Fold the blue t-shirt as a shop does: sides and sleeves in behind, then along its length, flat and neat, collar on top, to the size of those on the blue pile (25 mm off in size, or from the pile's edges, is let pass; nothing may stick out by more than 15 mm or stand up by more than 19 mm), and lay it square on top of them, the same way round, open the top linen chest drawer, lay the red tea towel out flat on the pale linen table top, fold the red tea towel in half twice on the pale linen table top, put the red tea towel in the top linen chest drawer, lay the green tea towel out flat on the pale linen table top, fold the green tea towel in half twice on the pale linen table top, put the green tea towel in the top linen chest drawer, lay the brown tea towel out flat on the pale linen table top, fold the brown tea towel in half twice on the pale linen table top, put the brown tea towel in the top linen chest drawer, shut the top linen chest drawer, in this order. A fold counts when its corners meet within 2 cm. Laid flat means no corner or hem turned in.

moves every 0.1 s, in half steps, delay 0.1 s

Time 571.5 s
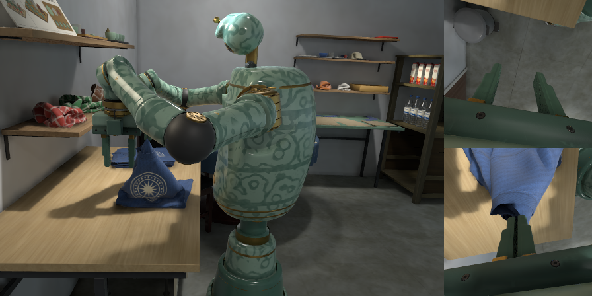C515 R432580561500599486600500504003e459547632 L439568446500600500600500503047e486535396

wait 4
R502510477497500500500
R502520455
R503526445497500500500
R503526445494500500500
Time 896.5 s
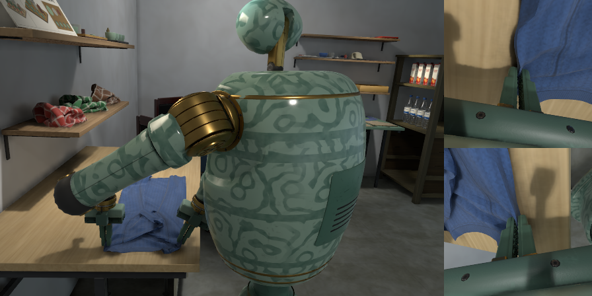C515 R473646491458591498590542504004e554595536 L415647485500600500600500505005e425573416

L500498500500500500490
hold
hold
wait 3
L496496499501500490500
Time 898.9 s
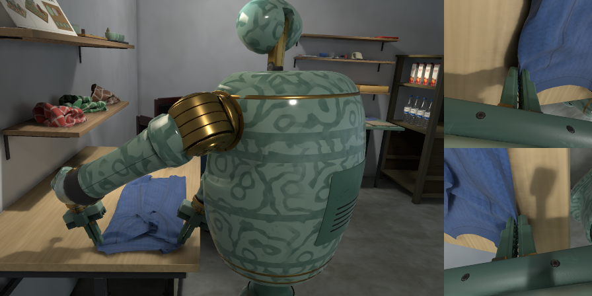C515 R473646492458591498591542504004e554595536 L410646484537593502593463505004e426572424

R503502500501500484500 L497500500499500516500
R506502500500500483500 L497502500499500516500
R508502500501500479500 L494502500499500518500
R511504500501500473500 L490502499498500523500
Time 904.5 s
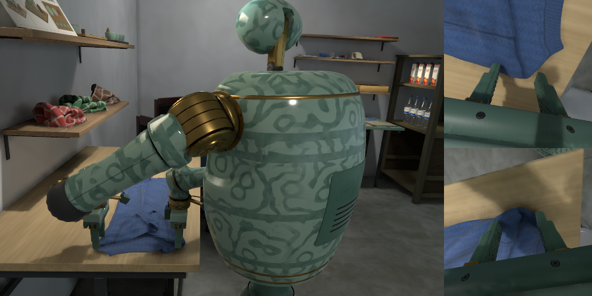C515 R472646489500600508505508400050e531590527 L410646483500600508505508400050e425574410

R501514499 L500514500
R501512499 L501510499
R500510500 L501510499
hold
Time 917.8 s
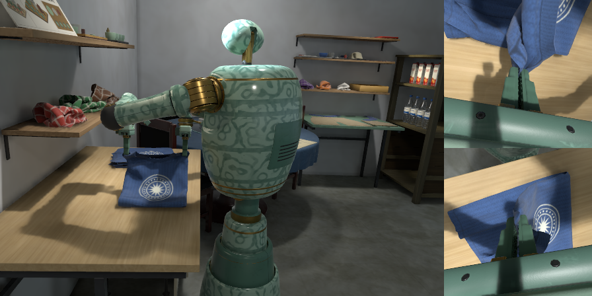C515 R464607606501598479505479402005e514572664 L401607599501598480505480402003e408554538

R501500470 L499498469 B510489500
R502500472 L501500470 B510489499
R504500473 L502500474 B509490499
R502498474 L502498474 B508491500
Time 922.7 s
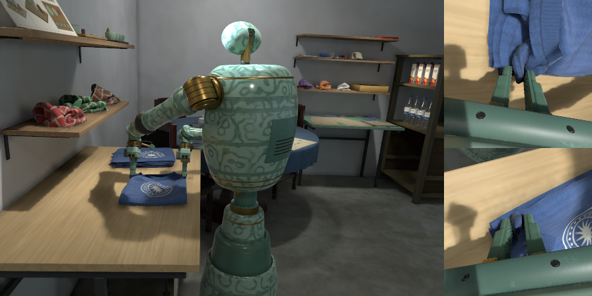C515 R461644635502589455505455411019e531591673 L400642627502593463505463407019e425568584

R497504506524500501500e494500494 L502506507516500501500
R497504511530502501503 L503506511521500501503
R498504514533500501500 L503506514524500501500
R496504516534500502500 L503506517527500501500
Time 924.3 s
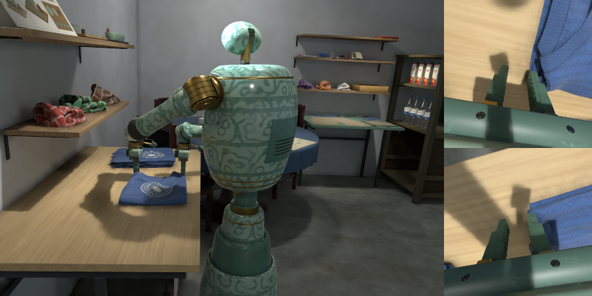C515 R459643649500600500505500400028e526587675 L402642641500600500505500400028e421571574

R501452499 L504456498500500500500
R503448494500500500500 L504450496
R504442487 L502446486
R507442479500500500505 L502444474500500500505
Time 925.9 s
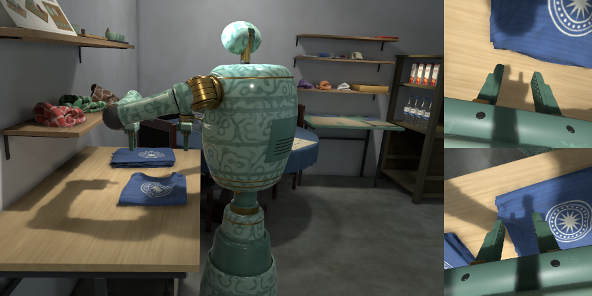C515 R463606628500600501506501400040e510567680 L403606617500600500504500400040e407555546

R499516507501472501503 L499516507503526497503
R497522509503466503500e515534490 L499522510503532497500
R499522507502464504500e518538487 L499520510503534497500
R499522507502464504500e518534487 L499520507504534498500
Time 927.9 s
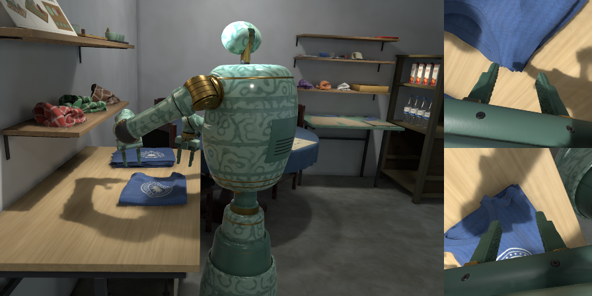C515 R461629636489599500597511481053e528591671 L401629627514599503408514463053e415571557

R499520507503464503500 L499520507504534498500
R499520507503464503500 L496520507504534498500
R499520507502466504500 L497518509504532498503
R499512504500478503500 L500512506501520499500
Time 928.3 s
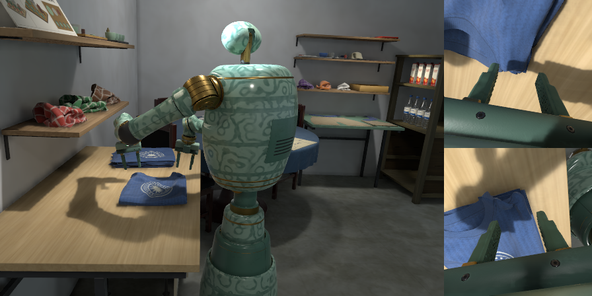C515 R460634638487599499599513507053e530591672 L400634628516599502402516487053e417573560

R500504500
hold
hold
hold
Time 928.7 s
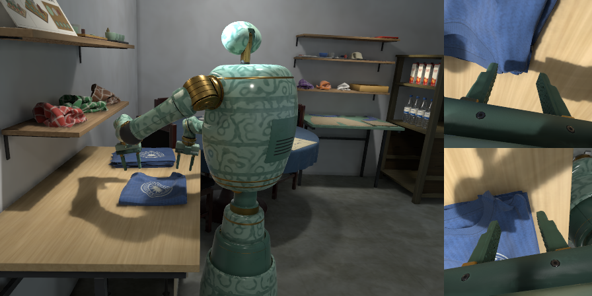C515 R460634638487599498599513510053e530591672 L400634629516599501402516490056e417573561

hold
R503520497 L504520496
R503540494501500501500 L508542494
R503546494 L508548494
R504540496501500501497 L507540496
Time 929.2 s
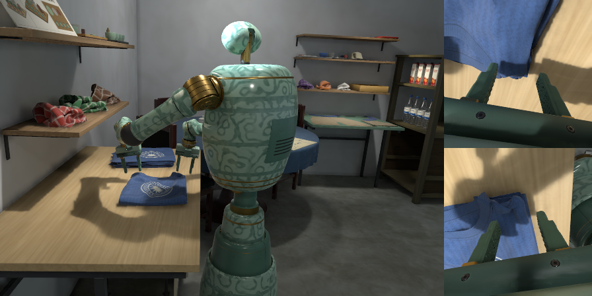C515 R460640637486599499599514510053e532593670 L401640628516599501402516490056e419576561

R503534497 L506532497
R501526499499500501500 L504528498
R501520499 L501520499
R501514499 L500514500
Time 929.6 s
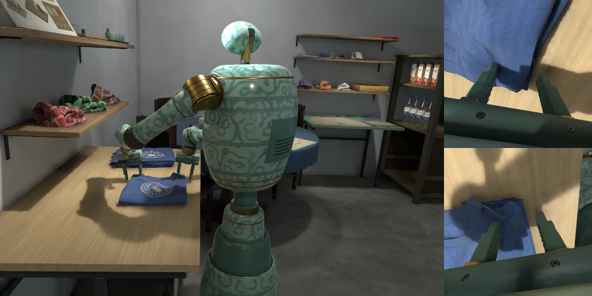C515 R461647636486599498598514510050e534595669 L402647627516599501402516490056e421578562

R500508500 L500508500
hold
hold
hold
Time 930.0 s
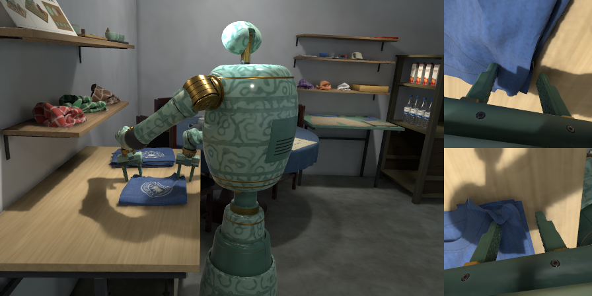C515 R461648636486599498598514510050e534595669 L402648627516599501402516490056e421578562

R499502499500500500496 L503502500500500500495
R497500500500500503492 L506502500500500497490
R496500499 L506502500
R497502500500500503496 L506502500500500497495
R494500500500500503500 L507502498501500496500
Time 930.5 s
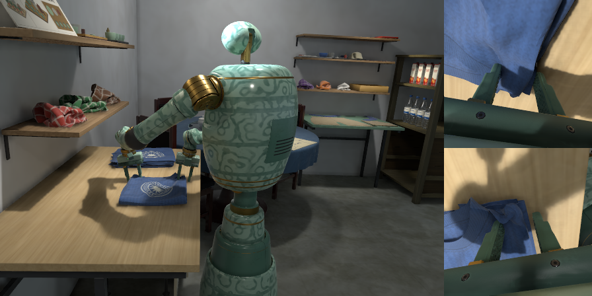C515 R460648636484599498598516510038e534595669 L403648628518598502402518490042e422578562

R496500499500500503496 L506502500501500496495
R496500499499500504500 L506502500501500496500
R497502500499500504496 L506502500500500494495
R496500502499500504500 L507502498500500494500
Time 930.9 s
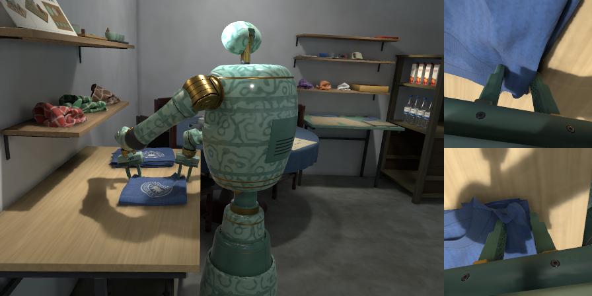C515 R459648636481598498598519510030e535595669 L404648628521598502403521490033e422578563

R494500500500502506496 L506502500500500494495
R494500500500502506500 L506502500501500493500
R496502499500500506496 L506500500503500491494
R494500500499500507500 L507502498501500490500
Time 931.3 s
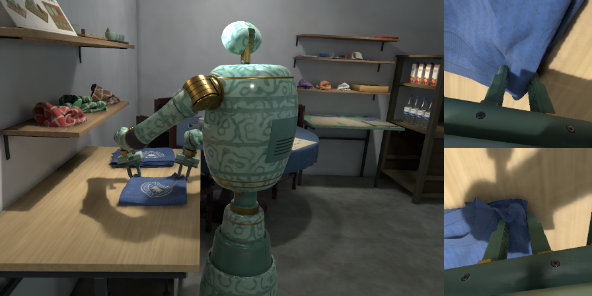C515 R458648636477597498597523510023e535595669 L405648628526596503404526490024e422578563

R496500502500500508495 L507502498500500489495
R494500500499500510500 L507502501501500487500
R496500499499500510495 L507502501501500487494
R494500500499500510500 L506500500
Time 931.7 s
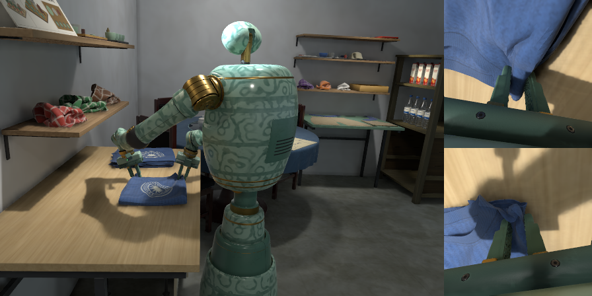C515 R457648636471596497595529510015e538596670 L407648628535594504407535490016e422578566

R494500500499500510492 L504500498501500496492
R497500500499500507500
R500502500 L501502499500500500494
L501500499499500501494
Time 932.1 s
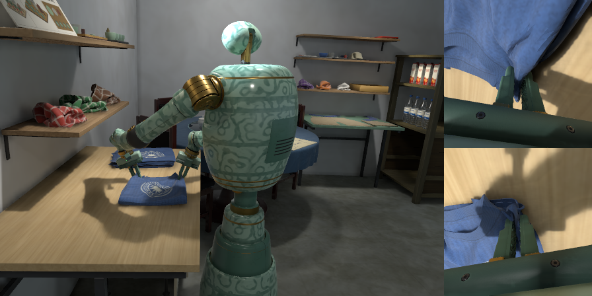C515 R456647636466594497593534510008e540596670 L407647628538593504408538491010e422578566

R500500500 L501500499500500500495
L500502500500500500495
R500500500 L499500499500500500495
hold
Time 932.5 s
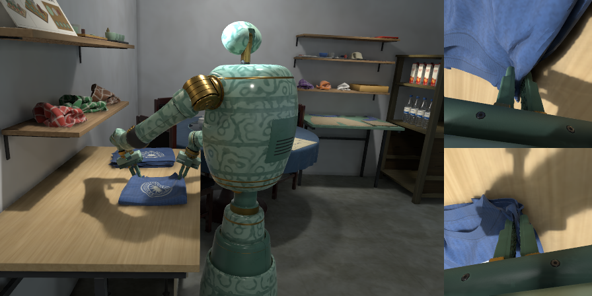C515 R456647636466594497593534510008e540596670 L407647628537593504408538491010e422578566

hold
R499500501
hold
R500498500 L500500500
R500486497503498500500 L500488497500496503500
R501470496504494498500 L501474496502494507500
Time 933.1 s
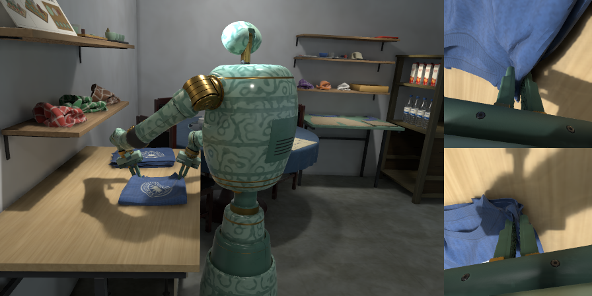C515 R457647636466594497594534510007e539596670 L407646628537593504408538491010e422578565

R500460494504492498500 L501462493503494508500
R501456493506494497500 L501456493504494507500
R503452494508496497500 L501452493509494505500
R501446496513498498500e477496492 L501448493510496504500
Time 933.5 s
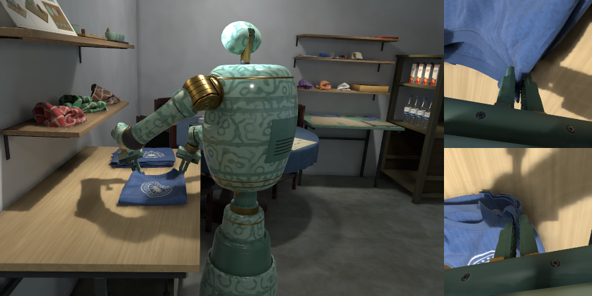C515 R457638635467595499593532516007e536594671 L407638627531595509406532487009e419577555

R501442496513498498500 L501442493511498505500
R503438494513500495500 L501438493511498505500
R503434494514500497500 L503432491511498505500
R500438494514500497500 L503434491509498505500
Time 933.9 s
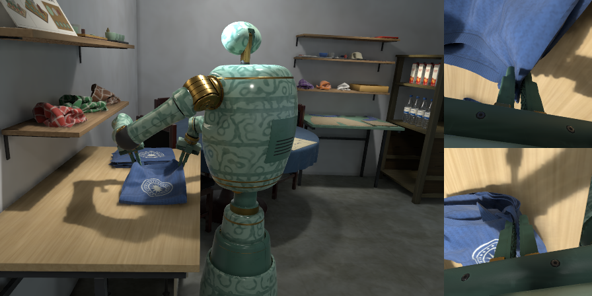C515 R457625634469595507594529519007e530593670 L408626625526595517405529488009e416573546

R500460497 L503456494506500503500
R500484497
L501500501500500500500
hold
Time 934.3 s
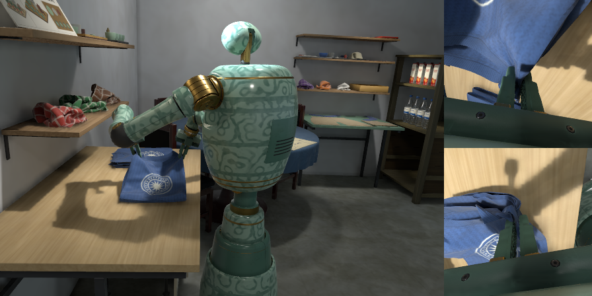C515 R457618633470595512594527521007e526591669 L408619624525595521405527488009e414571544

hold
L501498499
hold
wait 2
R506468503508496500500 L504468493507496504500
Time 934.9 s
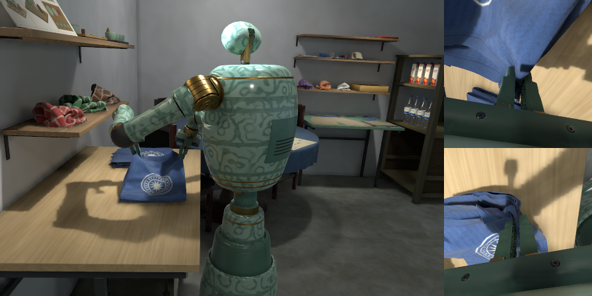C515 R457619633470595512594527521007e526591669 L408619624524595521404527488009e414571544

R509438505516490501500e469468518 L510438487514490505500
R510426504518488501500e453436541 L512426484519488507500
R513428507520490499500e444406559 L515426487519488507500
R514432511520490499500e442386564 L517430494516488507500
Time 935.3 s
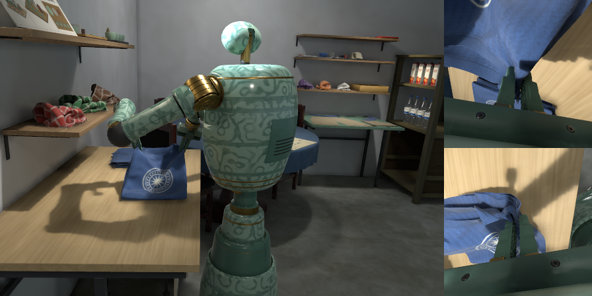C515 R458606634468593520592526530007e518579676 L410606622518593532404524484009e413567534

R515434514520490499500e448376558 L518432498516488507500
R516436518517488500500e463376550 L521434504516486507500
R518436522513486501500e481384546 L524436504511484505500
R519436526511484503500e498410540 L526436508510484507500
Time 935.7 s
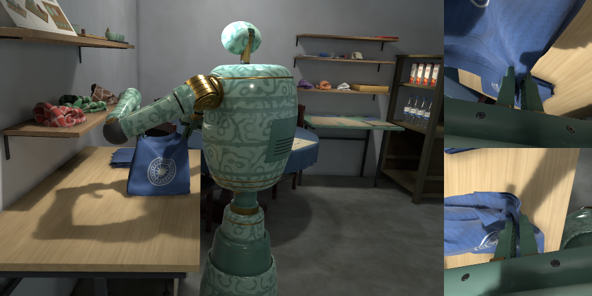C515 R460592637464589529589522540007e510554687 L414592622510589544405521477009e412563529

R519438535513484501500 L529438511510484507500
R519440541513486501500e521434536 L530440512510482507500
R520444543513486501500e529438539 L531444513509482505500
R520448546511484503500 L533448515509482505500
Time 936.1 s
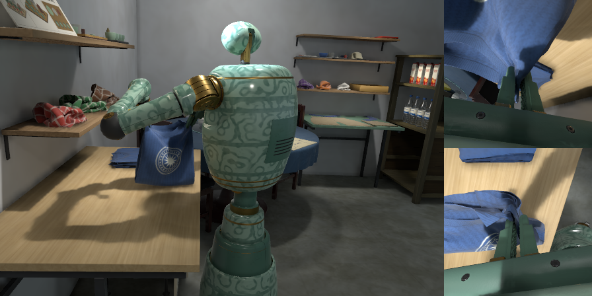C515 R464579645459585532583520552007e514540695 L420579624499586551407519467009e410559531

R517456546510484501500 L533454515509482505500
R515460548509484503500 L533458518509482505500
R517464546507482504500 L534464519504482504500
R517466549506480503500 L535468522503480503500
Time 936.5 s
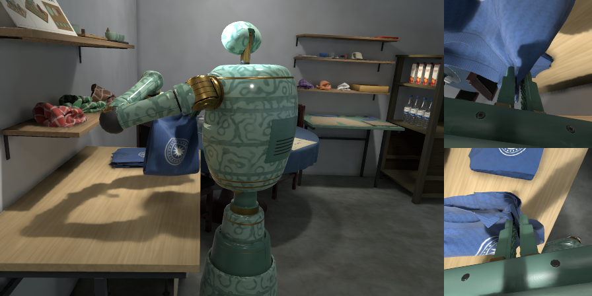C515 R468570655454582532576518563007e525539702 L427570628489582556412518456009e407555539

R516468553506480503500 L536468526503480503500
R514472555504482504500e567542522 L539470529503480503500
R516474556504482504500e570548517 L539474532503480503500
R514478560504480504500 L539478534503480503500
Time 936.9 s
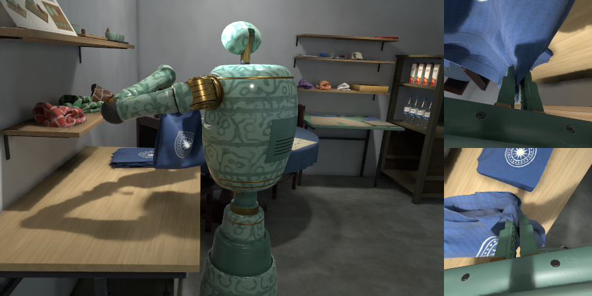C515 R471564666447581527565518574007e539547707 L434564634479581555419517444009e405547553

R513482559504482504500 L538482533503480503500
R510490539504488501500 L525490521
hold
R499498499501500501500 L500498497501498499500
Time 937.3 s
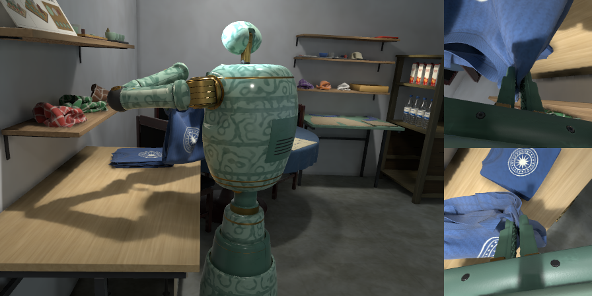C515 R473561676444579523556517581007e548553708 L441561640471579554425516436009e406541564

L498498496
hold
hold
hold
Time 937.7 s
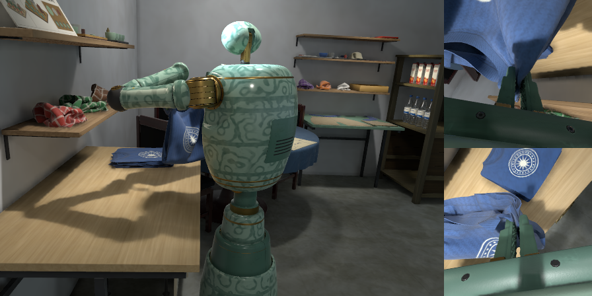C515 R473561676443579523557517581007e549553708 L440561639472579554425517436009e406541563

hold
hold
hold
hold
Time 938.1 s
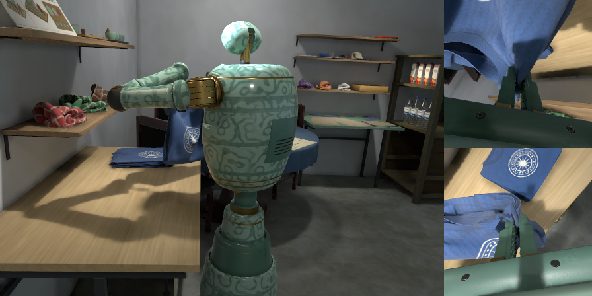C515 R473561676443579523557517581007e548553708 L440561639472579554425517436009e406541563

hold
hold
B500499501
B501495504
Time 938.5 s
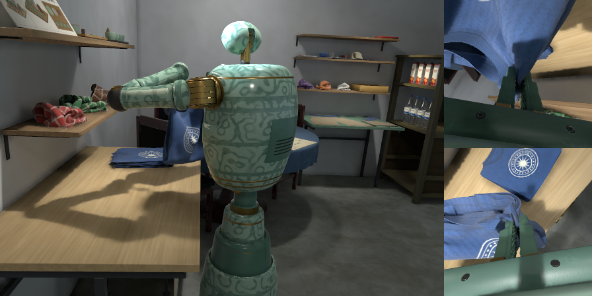C515 R473561676443579523557517581007e548553708 L440561639472579554425517436009e406541563

B503489510
B505482516
R503500503 B506475521
B507469526
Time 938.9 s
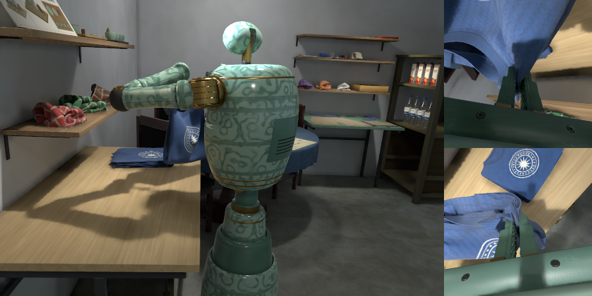C515 R472561679442579521554517583007e546553715 L441561641470579553427517433009e410541565

B509464531
B511459535
B513453540
B514448545
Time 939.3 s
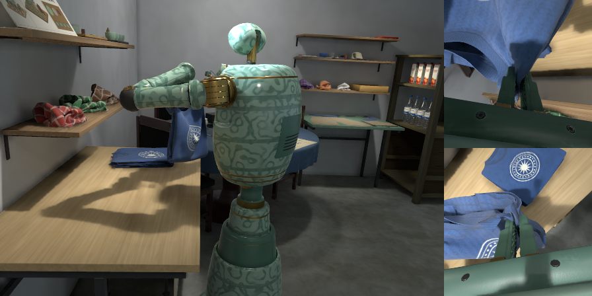C515 R471561687441579516546517587007e541553732 L443561647465579550434517427009e421541568

B515445548
B516440551
B517438553
B518435556
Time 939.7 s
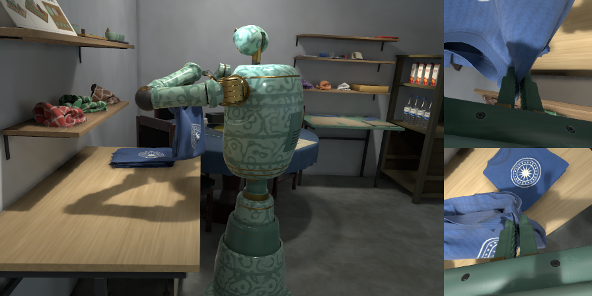C515 R467561700439579507533517593007e529553755 L446561656458579544445517418009e435541575

B519434557
B519432558
B520431559
B520430560
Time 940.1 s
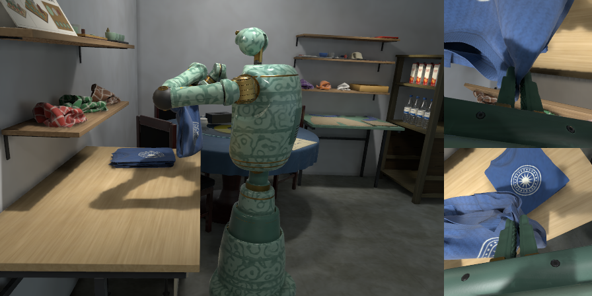C515 R460561715439579497516517597007e512553780 L446561668451579537460517410009e450541586

B519432559
B519433558
B519434557
B518437555
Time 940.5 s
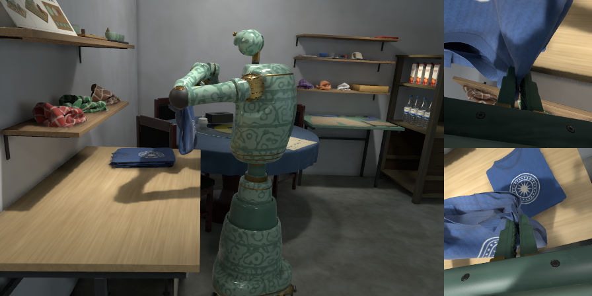C515 R451561728440579486499517599007e490553800 L445561679445579527476517404009e463541599

B517439552
B516442550
B514447546
B513451542
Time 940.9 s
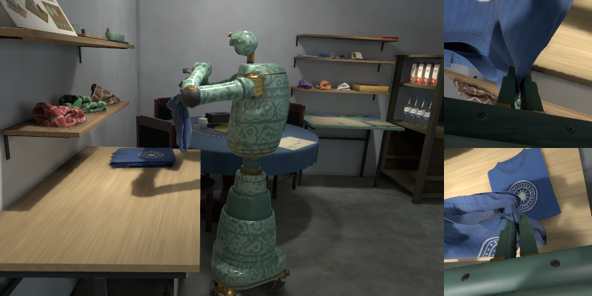C515 R441561738443579477484517597007e469553815 L442561689442579519491517402009e472541612

B512456537
B510461533
B508467528
B507473523
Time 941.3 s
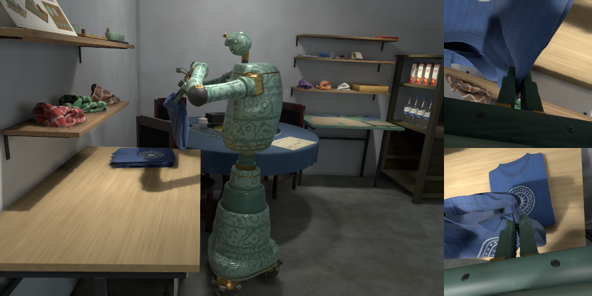C515 R432561744446579471474517595007e454553823 L439561695440579512502517401008e477541621

B505479518
B503486513
B502493506
hold
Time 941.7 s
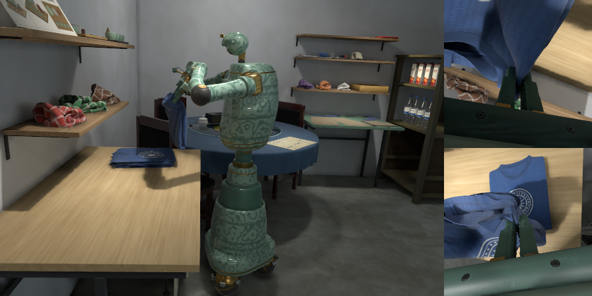C515 R429561746447579468469517594007e448553826 L438561698440579509507517402008e479541625

hold
hold
hold
hold
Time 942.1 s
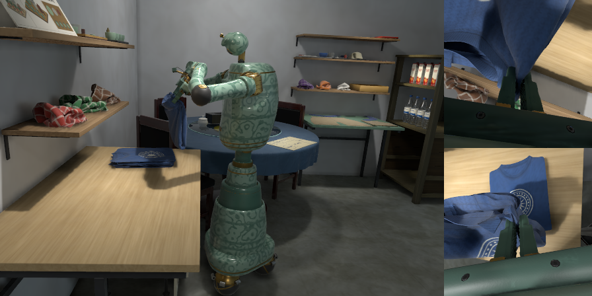C515 R429561746447579468469517594007e448553826 L438561698440579510507517402008e479541625

hold
hold
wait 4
R489502506 L489502506
R476506511 L478508509
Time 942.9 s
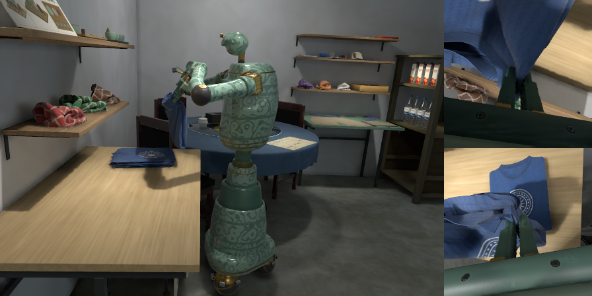C515 R428561746447579469469517594007e448554826 L437561698440579510507517402008e478542626

R471510511 L472512512
R472512509 L473512511
R476512508 L479512508
R480514506 L482514508
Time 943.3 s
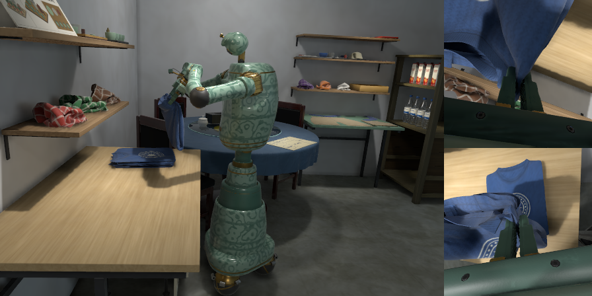C515 R422564748448579468469517594007e451558827 L432564700440579509507517402008e477545629

R485516505 L483516506500498500500
R486518503 L486518503
R487518502 L489518500
R492520500e511526497 L493520499
